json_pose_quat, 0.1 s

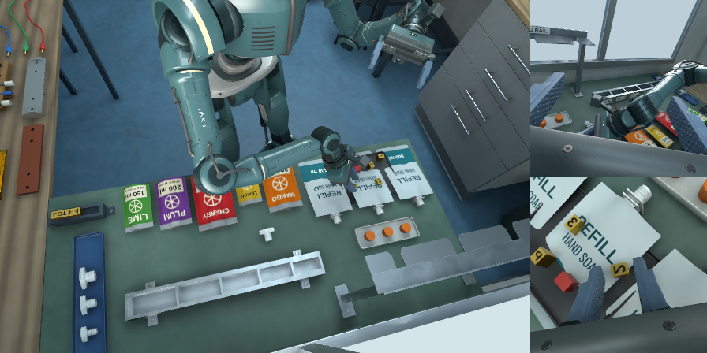R 492 16 49, 54 32 -78, 51 -86 0, 32. L 389 138 342, 42 -90 -7, -90 -43 2, 110. Base. Camera 572 -488 879, -28 33 -90, 65 76 8
{"right": {"position": [0.492, 0.016, 0.049], "rotation": [0.089, -0.908, -0.252, -0.323], "gripper": 0.032}, "left": {"position": [0.389, 0.138, 0.342], "rotation": [0.371, 0.621, -0.386, 0.572], "gripper": 0.110}, "base": [0.000, 0.000, 0.000]}

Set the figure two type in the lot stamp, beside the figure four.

{"right": {"position": [0.499, 0.020, 0.039]}}
